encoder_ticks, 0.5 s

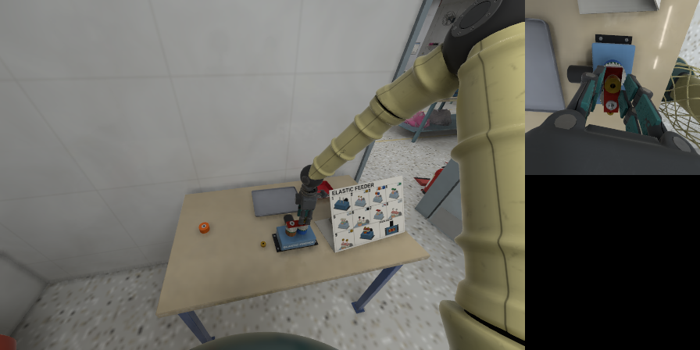R joints 136 16 13 116 134 30 135, 660 -209 164, 0 -1 -100, -100 9 0, 34. Torso joints 738. Camera 138 -2 782, 81 -3 -59, -4 -100 0
3592,2227,2199,3365,3577,2386,3590,34,738

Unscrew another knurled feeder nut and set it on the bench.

3591,2227,2200,3365,3575,2387,3587,9,738
